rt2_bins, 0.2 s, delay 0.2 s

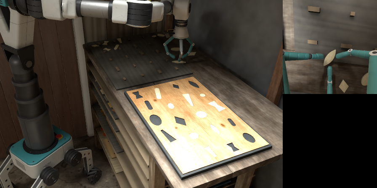R 562 -550 6, -3 -2 -100, 81 58 -4, 41, tips 0 -27 167, 23 13 168, -23 14 167. Base. Camera -651 -1197 716, 67 49 -56, 59 -81 0

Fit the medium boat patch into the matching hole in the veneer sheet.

0 127 128 124 128 128 128 195 128 128 128 128 128 128 128 128 128 128 128 128
